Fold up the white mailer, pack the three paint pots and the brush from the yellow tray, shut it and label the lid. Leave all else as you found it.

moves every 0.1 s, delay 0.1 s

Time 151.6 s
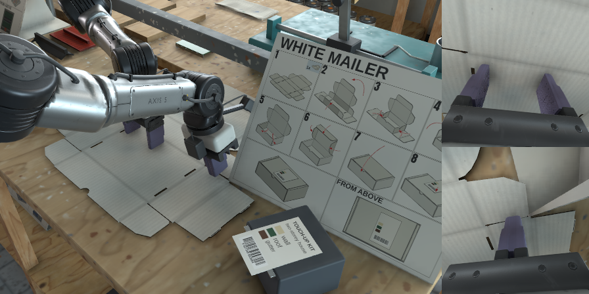C538 R501644418520598500571486431000e437566367 L458648450500600500572500431072e418600521

R505500495
R505500495 L499504501
R504500496 L498504502
R503500497 L496504504
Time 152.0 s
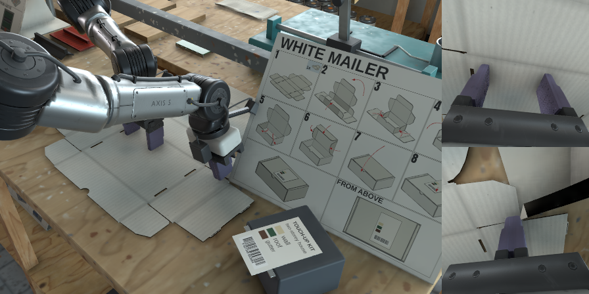C538 R503645416520598500571486432000e437566368 L458648450500600500572500431072e417600521

R502500497 L494504506
R502500498 L493505507
L494505506500501500500
R498500502 L495505505
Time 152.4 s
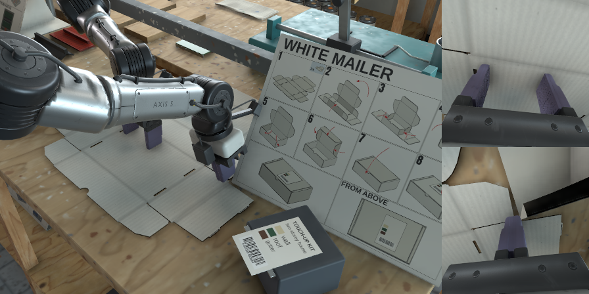C538 R504645415520598500571486432000e437565368 L457648451500600500572500431071e416600522

R493499506
R488499509
R485498511
R486499510
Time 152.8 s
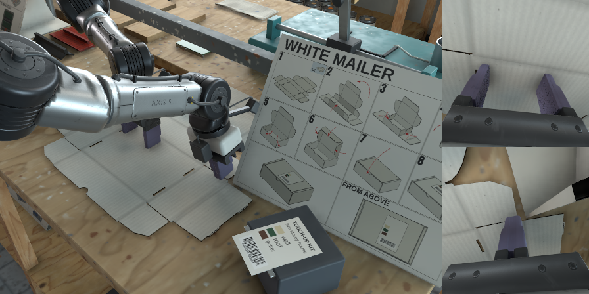C538 R502644416520598500571486431000e437566367 L457648451500600500572500430071e416600523

hold
R497500502
hold
hold
R486504495501501512500
